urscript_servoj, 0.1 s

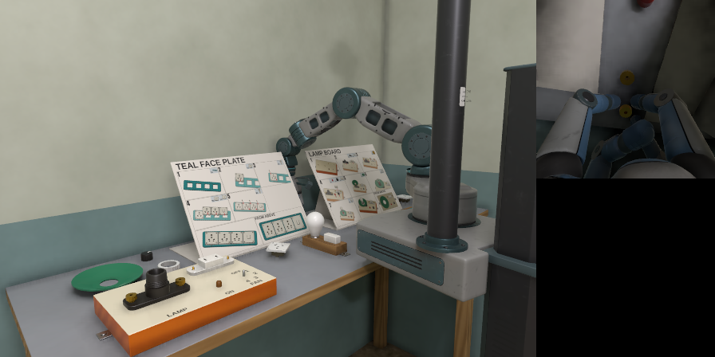R joints 37 -58 55 72 -3 50 -45, 656 88 20, 4 5 -100, 37 93 6, 29, tips 0 -24 157, 24 0 158, 0 24 158, 24 0 99. Torso joints 589. Base. Camera -506 765 374, 88 -46 -15, -47 -88 -2
servoj([0.6525, -1.0161, 0.9537, 1.2581, -0.0442, 0.8714, -0.7901])
rq_move(209)
set_thumb([0.000, -0.024, 0.157])
set_index([0.024, 0.000, 0.158])
set_middle([0.000, 0.024, 0.158])
set_ring([0.024, 0.000, 0.099])
set_torso([0.589])
set_base([0.000, 0.000, 0.0000])

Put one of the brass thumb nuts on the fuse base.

servoj([0.6416, -1.0008, 0.9562, 1.2540, -0.0340, 0.8970, -0.7650])
set_index([0.024, 0.000, 0.157])
set_ring([0.023, 0.000, 0.099])
